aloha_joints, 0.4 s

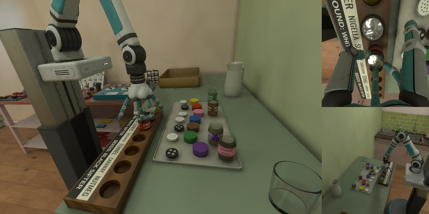R joints 20 34 125 0 20 39, 445 -135 105, 0 0 -100, 51 -86 0, 45, tips 0 -30 146, 98 -31 141, 17 24 146, -18 26 146, -98 -32 141. Torso joints 871. Base. Camera 646 -690 390, -19 90 -40, 98 17 -9
[0.341, 0.599, 2.189, 0.008, 0.356, 0.686, 0.28, 0.000, -0.030, 0.146, 0.098, -0.031, 0.141, 0.017, 0.024, 0.146, -0.018, 0.026, 0.146, -0.098, -0.032, 0.141, 0.871, 0.000, 0.000, 0.000]

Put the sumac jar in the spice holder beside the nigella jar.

[0.335, 0.548, 2.203, 0.020, 0.387, 0.672, 0.40, 0.000, -0.040, 0.146, 0.108, -0.035, 0.134, 0.023, 0.032, 0.146, -0.024, 0.032, 0.147, -0.108, -0.035, 0.134, 0.871, 0.000, 0.000, 0.000]
